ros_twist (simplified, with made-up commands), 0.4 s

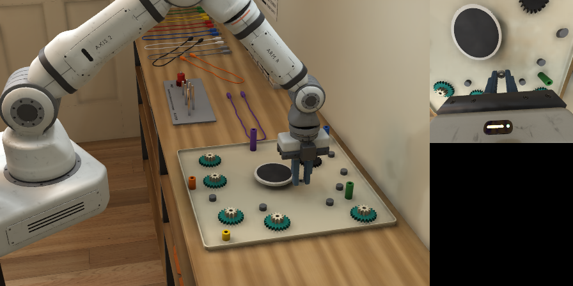R 555 -315 52, 1 0 -100, 87 -49 1, 17. Base. Camera -367 -1116 837, 55 67 -49, 77 -64 -1

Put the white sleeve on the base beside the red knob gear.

twist: {linear: {x: 0.054, y: 0.216, z: 0.092}, angular: {x: 0.00, y: 0.00, z: 0.00}}
gripper: {position: 0.009}
cmd_vel: {linear: {x: 0.000, y: 0.000}, angular: {z: 0.000}}
